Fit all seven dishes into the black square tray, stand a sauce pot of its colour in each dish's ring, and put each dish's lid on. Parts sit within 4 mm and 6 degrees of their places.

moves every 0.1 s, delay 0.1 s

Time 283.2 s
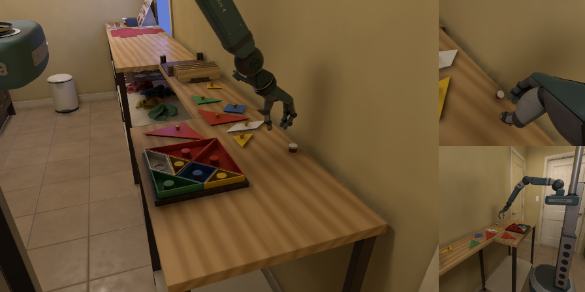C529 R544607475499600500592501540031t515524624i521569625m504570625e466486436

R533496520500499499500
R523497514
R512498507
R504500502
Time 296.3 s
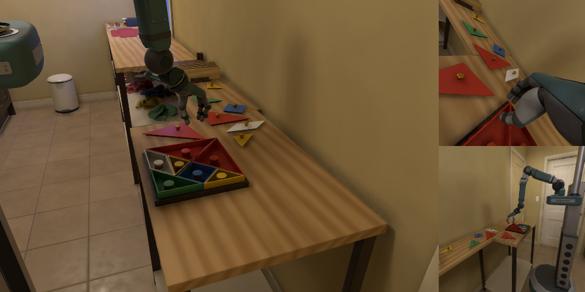C529 R476608487500600500575500566032t515523624i522570625m504570626e446468455

B495500554
B495500559
B495500564
R500500501 B495500568
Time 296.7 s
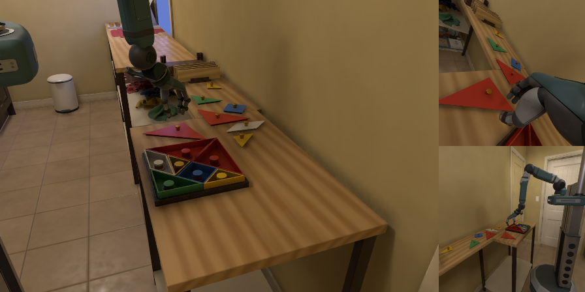C529 R456608503500600500561500579032t515523624i522570625m504570626e430468468

B494500572
R499500500 B493500575
B493500578
B494499581
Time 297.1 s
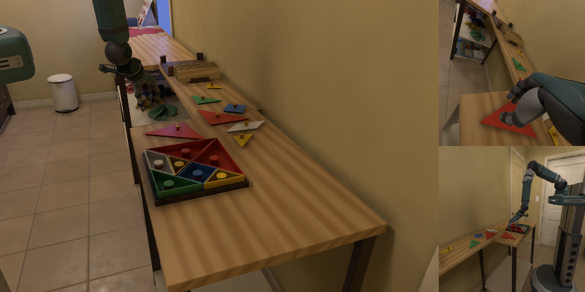C529 R428608518500600500542500591032t515523624i522570625m504570626e410468477

B494499582
B493499583
B493499584
B493499584
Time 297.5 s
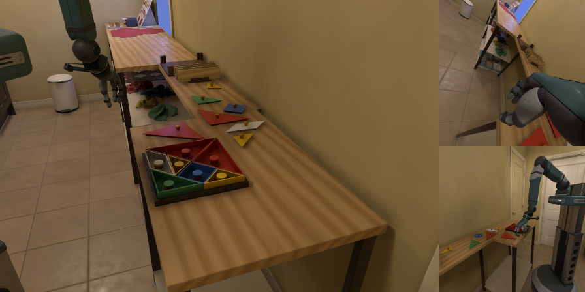C529 R393608526500600500518500598032t515523624i522570625m504570626e386468482

B493499583
B493499582
B493500580
B493500578
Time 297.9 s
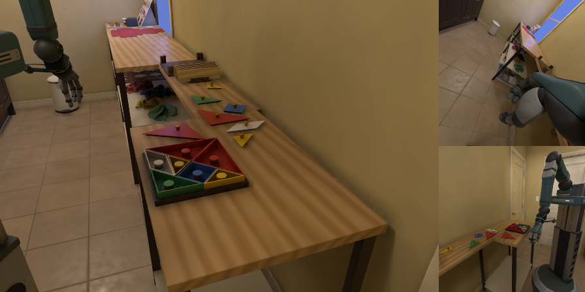C529 R362608525500600500496500600032t515523624i522570625m504570626e368468481

B494500576
B494500572
B495500568
B495500563
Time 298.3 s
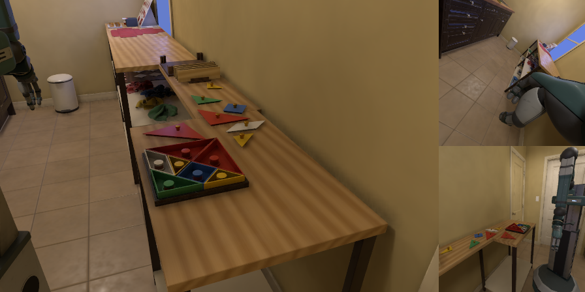C529 R327608516500600500470500596032t515523624i522570625m504570626e342468474

B495500559
B495500554
B496500548
R501500500 B497500542
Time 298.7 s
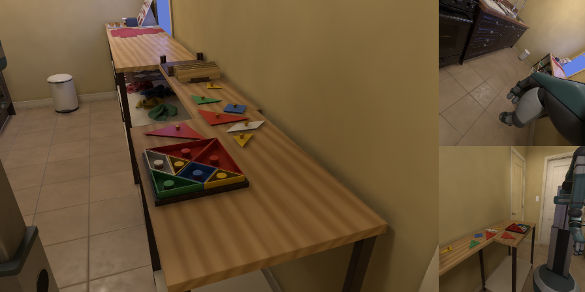C529 R307608506500600500456500590032t515523624i522570625m504570626e330468468

B497500536
B497500530
B498500523
B499500516
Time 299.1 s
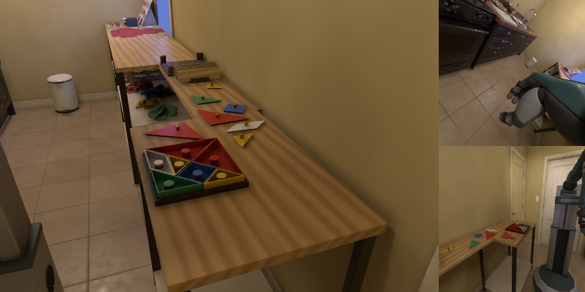C529 R294608497500600500446500584032t515523624i522570625m504570626e321468462

R501500502 B499500509
B500500503
B506500500
B514500500
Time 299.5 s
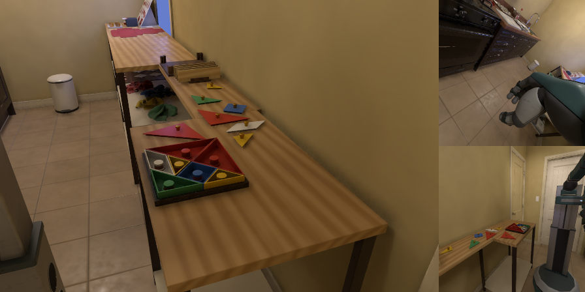C529 R291608494500600500443500582032t515523624i522570625m504570626e319468461

R499501501 B523500499
B531500499
B540500499
B547500499
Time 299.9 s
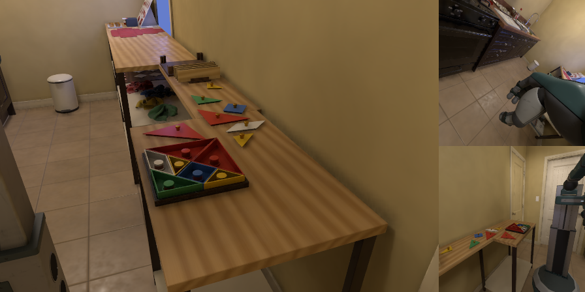C529 R287608505500600500443500582032t515523624i522570625m504570626e314468474

B552500500
B557500500
B563500500
B567500500
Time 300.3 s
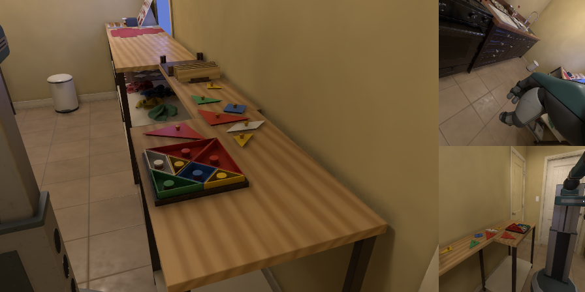C529 R280608524500600500443500582032t515523624i522570625m504570626e308468490

B568500500
B569500500
B569500501
B568500501
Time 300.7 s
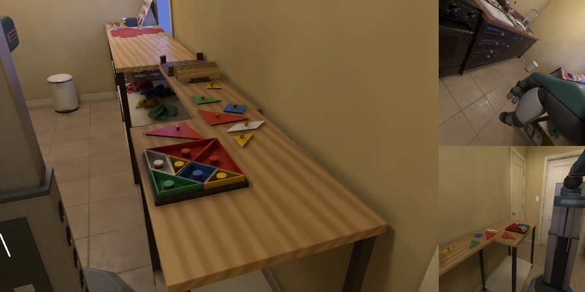C529 R270608553500600500443500582032t515523624i522570625m504570626e298468519

B565500500
B562500500
B558500500
B552500500
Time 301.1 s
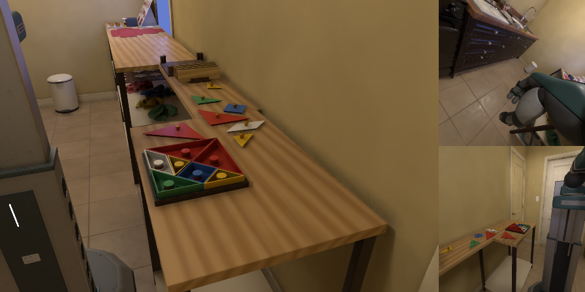C529 R260608580500600500443500582032t515523624i522570625m504570626e289468546

B545500500
B538500501
B530500501
B522500500
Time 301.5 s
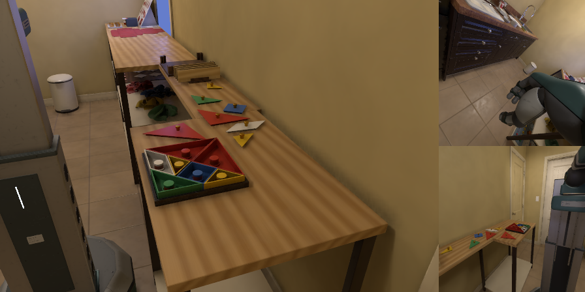C529 R253608601500600500443500582032t515523624i522570625m504570626e281468568

B513500500
B505500500
B501500496
B500500490
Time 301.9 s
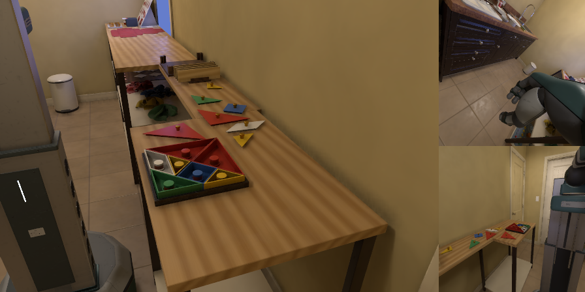C529 R251608605500600500443500582032t515523624i522570625m504570626e280468572

B501500483
B502500476
R501500501 B503500469
B503500463
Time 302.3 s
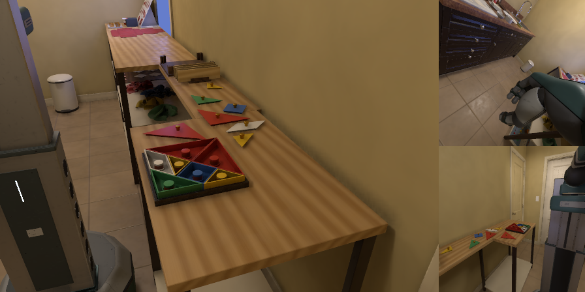C529 R258608610500600500448500585032t515523624i522570625m504570626e285468576

B503500457
B504500452
B505500446
B505500441
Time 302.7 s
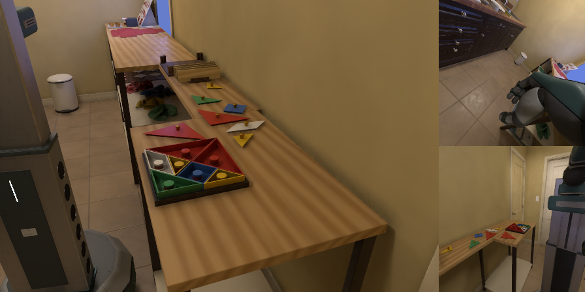C529 R274608621500600500460500592032t515523624i522570625m504570626e297468583

R501500501 B505499436
B505499432
B506499429
B506499425
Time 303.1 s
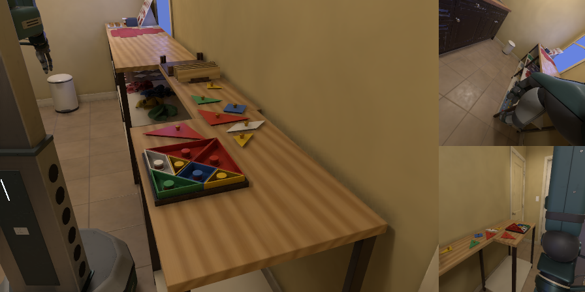C529 R300608631500600500479500598032t515523624i522570625m504570626e316468590

B507499422
B507499420
B507499419
B506499417
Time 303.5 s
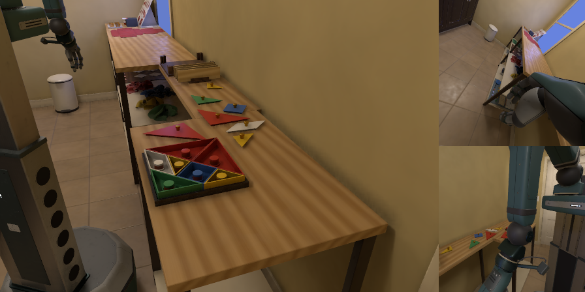C529 R334608637500600500503500600032t515523624i522570625m504570626e339468593

R501500499 B506499417
B507499417
B507499418
B506499420
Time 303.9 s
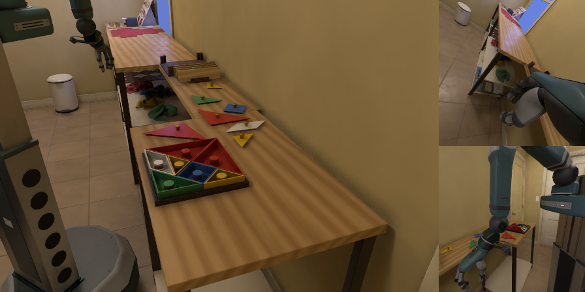C529 R365608635500600500526500597032t515523624i522570625m504570626e358468592

B506499421
B506499422
B506499426
B506499430
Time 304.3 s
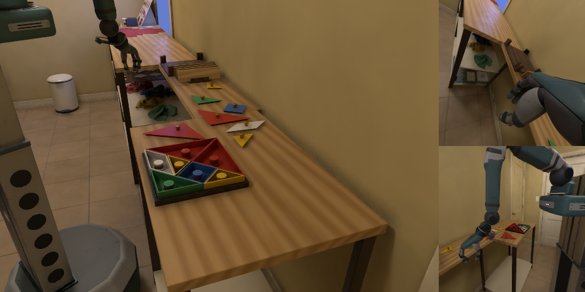C529 R402608623500600500551500586032t515523624i522570625m504570626e385468582

B505499433
R500499500 B505499437
B505499442
R500500500 B504499447
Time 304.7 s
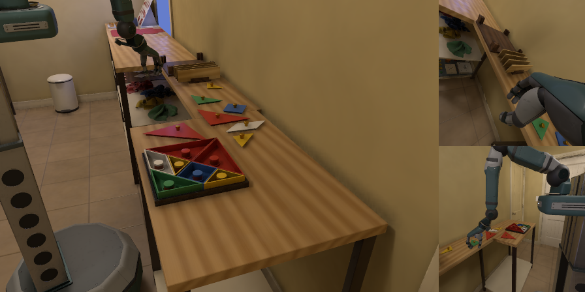C529 R426607608500600500567500574032t515523624i522570625m504570626e401468572

B503499452
B503499457
B503499464
R500500500 B502499471
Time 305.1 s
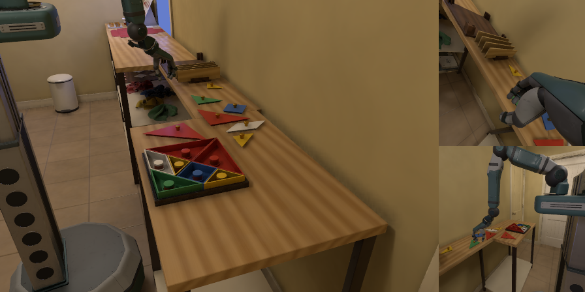C529 R441608595500600500577500564032t515523624i522570625m504570626e410468563

B501499477
B501499483
R499500500 B501499490
hold
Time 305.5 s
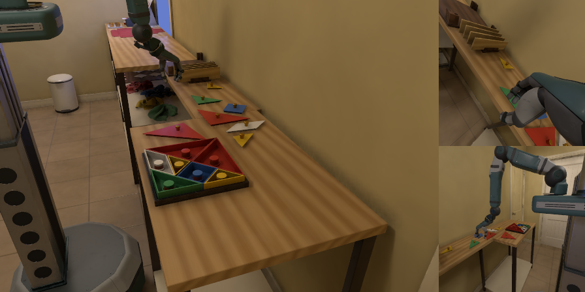C529 R446608588500600500581500559032t515523624i522570625m504570626e413468559

hold
hold
hold
hold
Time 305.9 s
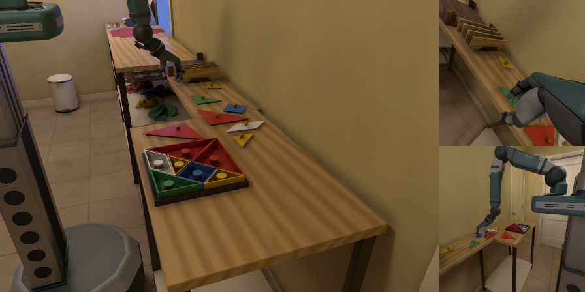C529 R447608588500600500581500559032t515523624i522570625m504570626e413468559

B500500500
Rt500499500i499503501m500498499
Rt500490502i498513503m501487491
Rt500477501i496525501m501478475
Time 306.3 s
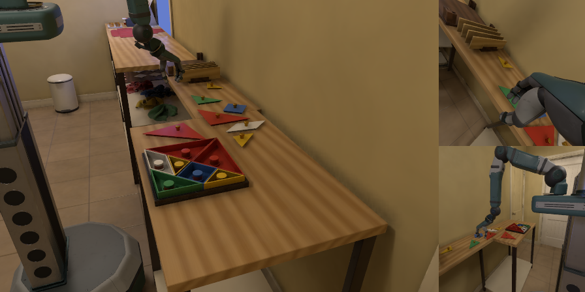C529 R447608588500600500581500559034t515521625i521575627m504566623e413468559

Rt500472500i495526499m502477458
Rt500475497i496522496m501488461
Rt500485497m501496479
Rm501499491
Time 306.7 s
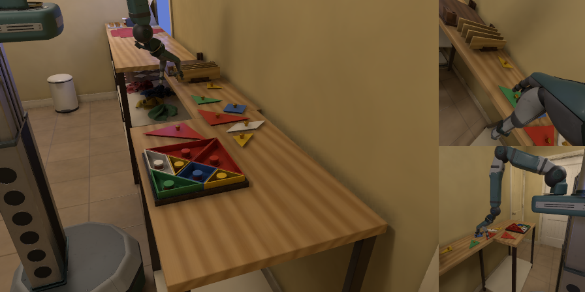C529 R447608588500600500581500559066t515493624i516603625m506544580e413468559

Rt500497499m500500496
Rt500503501i500498501
R506500492500502500500t500516501i499489501
R515501481499504500500i499489501
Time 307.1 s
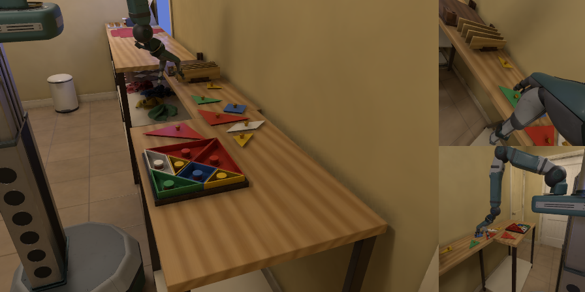C529 R447608588500600500581500558069t515490624i516604624m506544574e413468559

R524502470499507500500i500486500
R531502461499509500500t500509499i500487500
R536502455498510499500t500514500i500487500
R539502451498510499500t500514500i500487500
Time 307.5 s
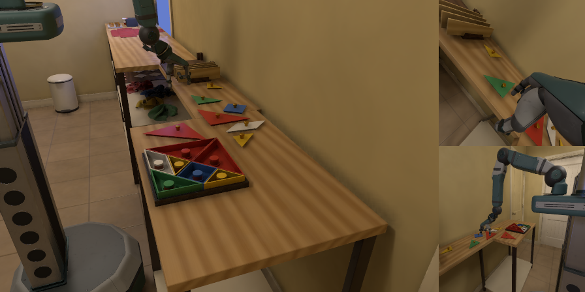C529 R458608574500600498588501548042t515507624i515585625m506544574e419469552

R539502449498511500500t500512500i500488500
R539502450498510500500t500509500i500488500
R540502450497509500500t500507500i500495500
R540502449497509500500t500502500i500496500
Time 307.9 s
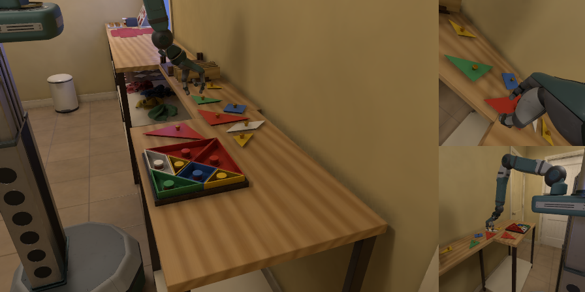C529 R475610554499600495594502534020t515522624i515571625m506544574e426471538

R539502449498509500500i500499500
R539502449498508500500t501505499i501492499m500500499
R539502449498507500500t500501500i500499500m500500501
R539502450498507500500t501508498i501492498m500500499
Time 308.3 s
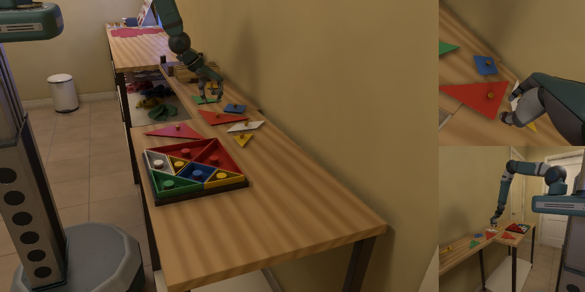C529 R495611529498600491598504520014t515526624i516566625m506544574e431477521

R539502450498507500500t499499500i499502500m500500501
R539502450498506500500
R536504453498505500500t499497501i499504501
R532507458498504500500
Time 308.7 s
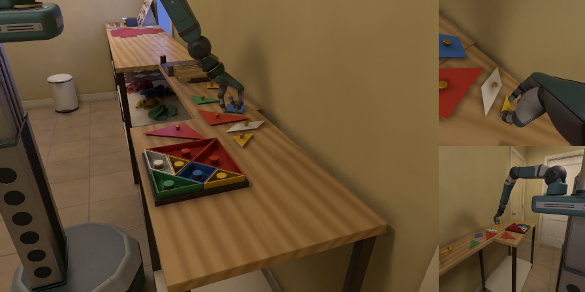C529 R512612509495599489599506511015t515526624i515567625m506544575e434487510

R521513472499503499500
R509519487
R502516496
hold
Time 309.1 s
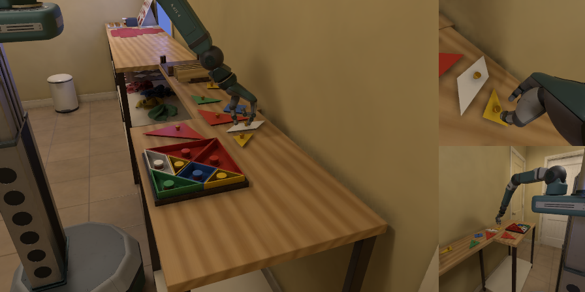C529 R518618501495599488600506508015t515525624i515568625m506544575e435496506

hold
R499510501
R499521501
R499522501
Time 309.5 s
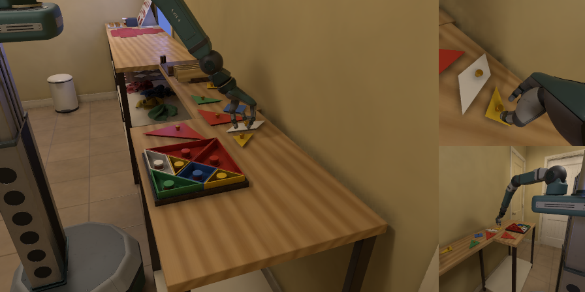C529 R518623501496599488600505508015t515525624i515568625m506544575e435502506

R500517500
R500510500
hold
hold
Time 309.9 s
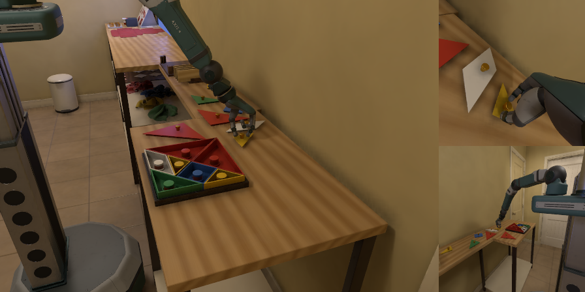C529 R518628501496599488600505508015t515525624i515568625m506544575e435507506

hold
Rt500505500i500496500
hold
Rt500505500i500496500
Rt500504500i500495500
Rt500504500
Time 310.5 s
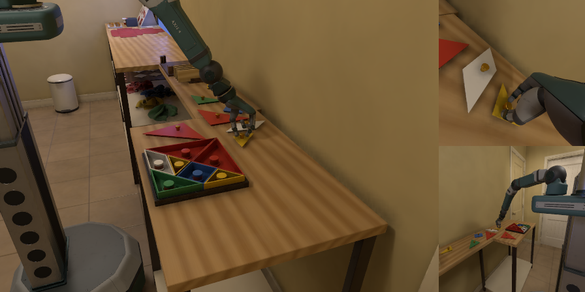C529 R518628501496599488600505508008t515531624i515564625m506544575e435506506

Rt500504500i500495500
Rt500501499i500498499
Rt501505498i501494498m500500498
Rt501509497i501491497m500500497
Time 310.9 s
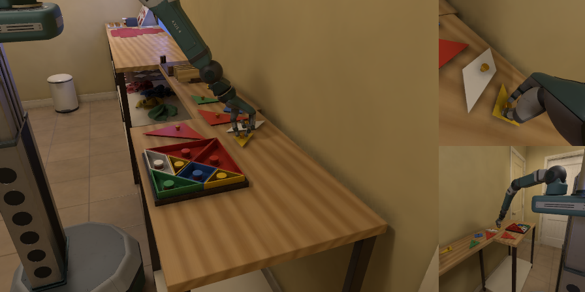C529 R518628501496599488600505508006t515532625i515562626m506544575e435506506

Rm500500497
Rm500500497
Rm500500497
Rm500500497
Rm500500497
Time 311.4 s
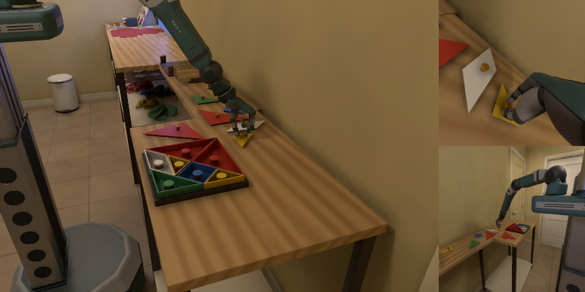C529 R518628501496599488600505508005t515532624i516560625m506544569e435506506

hold
R500493500m500500497
R500481500
R499470500m500500497
R499464499
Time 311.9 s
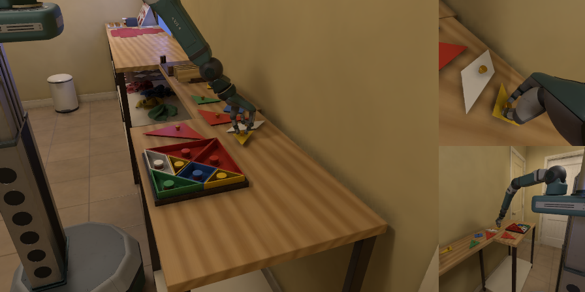C529 R518625501496599488600505508005t515533624i516560625m506544566e435503506

R497466491501503501500m500500497
R494472476502508500500
R491482462504512500500
R488493453505515500500
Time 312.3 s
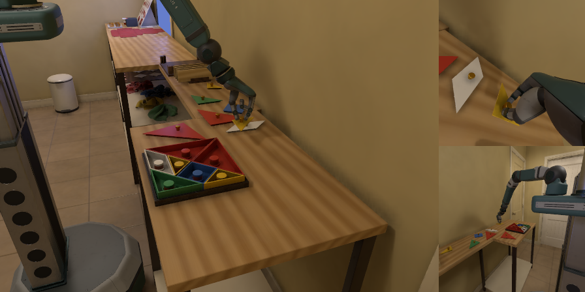C529 R516610497496599490600504502005t515533624i516560625m506544563e434488504

R487499448505517499500
R486500447505518499500
R485500446505518499500
R485500446505517498500
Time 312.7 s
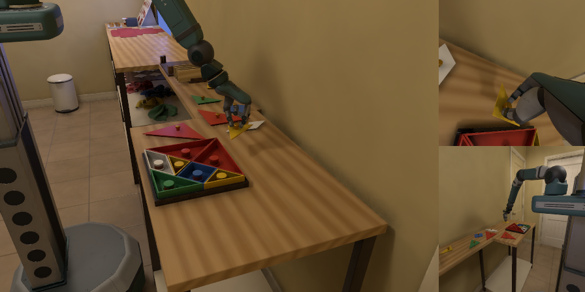C529 R510608473496600500597504474005t515533624i516560625m506544563e430486490

R485501446505517498500
R485501446505517498500
R486501448504517498500
R486500450504516498500
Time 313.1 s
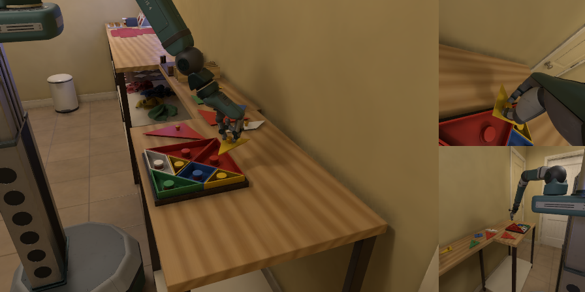C529 R505609450500600509587504450005t515533624i516560625m506544563e426488478

R487500457503513498500
R490500467502510498500
R494500479502507499500
R497500491
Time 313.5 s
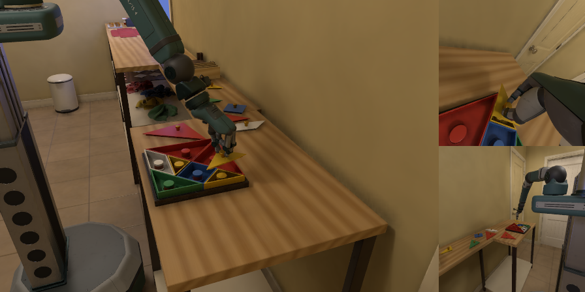C529 R501609435504599513577505436005t515533624i516560625m506544563e424489472

hold
hold
hold
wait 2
R500500500
